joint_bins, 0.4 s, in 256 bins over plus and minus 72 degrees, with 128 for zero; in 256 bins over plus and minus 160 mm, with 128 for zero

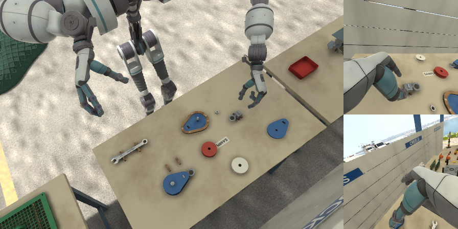R joints 18 116 16 137 -116 66 -36, 581 -351 565, 68 34 -65, 46 -89 1, 119, tips 21 -14 152, 30 130 154, 6 130 155. L joints 76 68 -85 107 61 -23 68, 682 244 96, 4 -61 -79, -100 -7 0, 29, tips 22 -22 153, 22 -89 154, 8 -54 91. Torso joints 539. Base. Camera 1106 -381 1227, -45 20 -87, 54 84 -9

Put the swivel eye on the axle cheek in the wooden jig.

128 128 128 128 128 128 128 255 128 128 128 128 128 128 128 128 128 128 127 128 127 128 129 126 71 128 127 128 128 128 128 128 128 128 128 128 128 128
